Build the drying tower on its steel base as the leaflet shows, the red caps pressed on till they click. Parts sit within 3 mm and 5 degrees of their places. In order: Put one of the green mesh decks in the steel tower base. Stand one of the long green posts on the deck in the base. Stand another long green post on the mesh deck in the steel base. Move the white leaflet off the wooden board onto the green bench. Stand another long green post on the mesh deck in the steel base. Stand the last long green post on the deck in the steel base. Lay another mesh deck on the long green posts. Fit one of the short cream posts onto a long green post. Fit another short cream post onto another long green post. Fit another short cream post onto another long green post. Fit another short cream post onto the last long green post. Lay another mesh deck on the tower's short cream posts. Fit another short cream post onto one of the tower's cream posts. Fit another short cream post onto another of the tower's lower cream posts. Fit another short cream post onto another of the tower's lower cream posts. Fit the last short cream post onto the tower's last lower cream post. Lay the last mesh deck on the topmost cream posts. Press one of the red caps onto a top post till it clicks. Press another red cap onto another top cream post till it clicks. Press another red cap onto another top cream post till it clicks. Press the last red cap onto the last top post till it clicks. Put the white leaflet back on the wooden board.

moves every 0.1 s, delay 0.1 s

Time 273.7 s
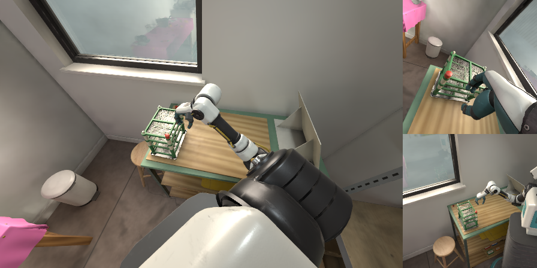C551 R482618362493600500415494552035t515522625i524571625m506572625r490541564l478539558e560613308 E460552

R514499506r500500501
R505499503
hold
hold
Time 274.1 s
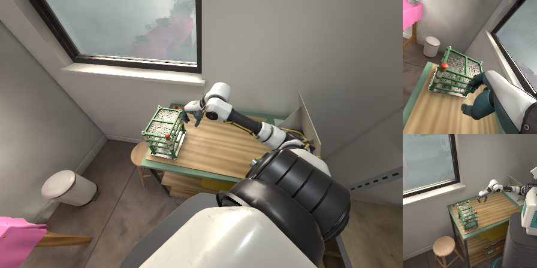C551 R489618364491600500416492554035t515522625i524571625m506572625r490541566l479539559e579597312 E460552

hold
hold
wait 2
R499499500
hold
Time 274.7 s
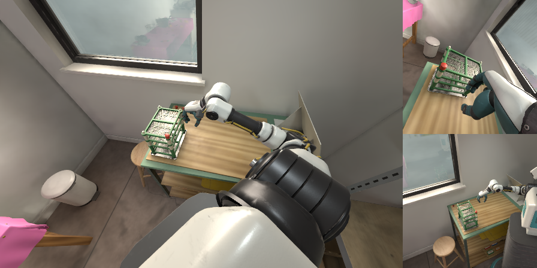C551 R489618365491600500416492554035t515522625i524571625m506572625r490541566l479539559e579597312 E460552

hold
hold
B501501501
B507503507
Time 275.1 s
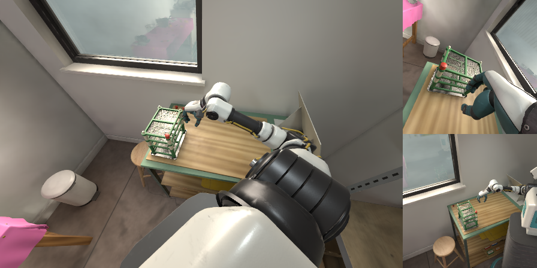C551 R489619365491600500416492554035t515522625i524571625m506572625r490541566l479539559e579597312 E460552

B517507517
R495500501500500500500 B528512527
B536517535
B542520540
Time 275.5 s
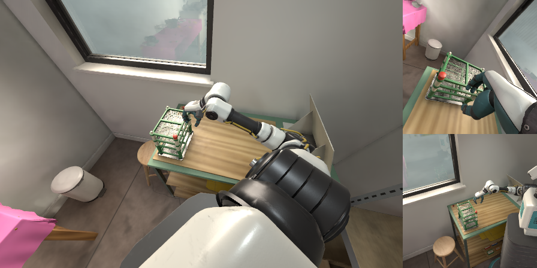C551 R488618365490600501416491553035t515522625i524571625m506572625r490541566l479539559e579598311 E460552

B544521543
B544521543
B539519538
B533516532
